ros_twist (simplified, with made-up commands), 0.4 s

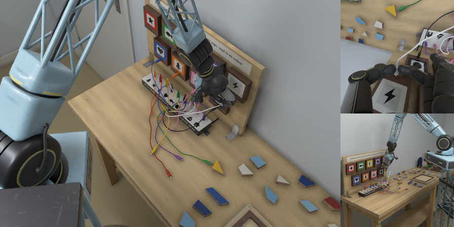R 413 -553 245, -4 -43 -90, 77 57 -30, 4, tips 0 -16 158, 30 93 177, 0 12 161, -30 94 177. Base. Camera -302 -284 1156, 60 -6 -80, -10 -99 0

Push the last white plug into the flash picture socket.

twist: {linear: {x: 0.013, y: -0.016, z: 0.002}, angular: {x: 0.18, y: 0.11, z: -0.02}}
gripper: {position: 0.000}
thumb: {thumb_x: 0.000, thumb_y: 0.003, thumb_z: -0.001}
index: {index_x: 0.000, index_y: 0.004, index_z: -0.003}
middle: {middle_x: 0.000, middle_y: -0.002, middle_z: -0.004}
ring: {ring_x: 0.000, ring_y: 0.000, ring_z: 0.000}
cmd_vel: {linear: {x: 0.000, y: 0.000}, angular: {z: 0.000}}
